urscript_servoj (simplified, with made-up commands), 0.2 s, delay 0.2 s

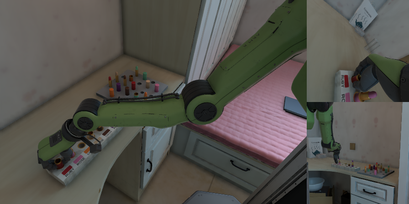R joints 33 -13 52 -45 -31, 661 -8 47, 14 -11 -98, 86 51 6, 15, tips 15 31 125, 24 61 125, 6 61 126, -10 43 55. Torso joints 767. Camera 370 276 601, 5 -74 -67, -99 -12 6
servoj([0.5723, -0.2205, 0.9025, -0.7778, -0.5379])
rq_move(215)
set_thumb([0.015, 0.031, 0.125])
set_index([0.024, 0.061, 0.125])
set_middle([0.006, 0.061, 0.126])
set_ring([-0.010, 0.043, 0.055])
set_torso([0.767])

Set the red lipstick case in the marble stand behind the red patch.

servoj([0.5770, -0.2121, 1.0892, -1.0101, -0.4068])
rq_move(189)
set_thumb([0.015, 0.028, 0.125])
set_index([0.024, 0.066, 0.125])
set_middle([0.005, 0.066, 0.126])
set_ring([-0.010, 0.042, 0.060])
